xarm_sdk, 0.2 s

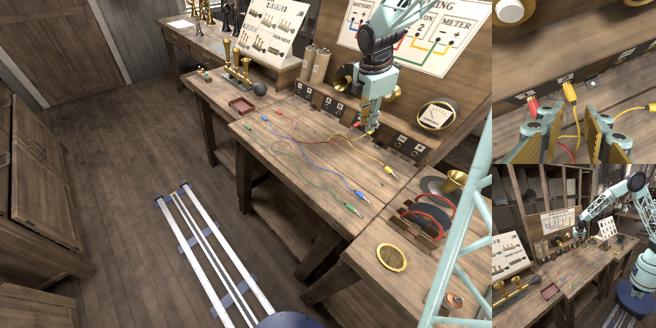R 840 32 112, 18 -30 -94, -88 -47 -1, 29. Camera 52 239 603, 61 25 -75, 37 -93 0
arm.set_servo_cartesian([840.5, 32.2, 112.2, -179.2, -20.5, -62.0])
arm.set_gripper_position(142)

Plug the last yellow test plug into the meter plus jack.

arm.set_servo_cartesian([826.3, 19.0, 110.2, -179.8, -20.5, -71.4])
